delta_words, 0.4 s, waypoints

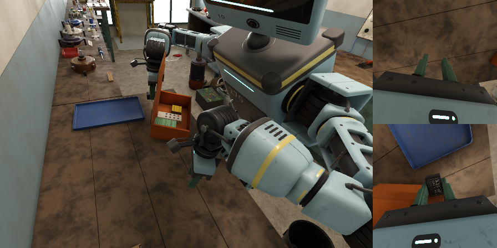R -126 482 778, -11 99 -5, -17 3 98, 33. L 51 471 330, -18 98 0, 0 0 100, 34. Base. Camera 574, 5 64 77, 100 -7 0

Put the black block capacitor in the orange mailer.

R left 4 down 19 near 48 ccw 4 close 2 L left 3 away 19 ccw 6 B500500500
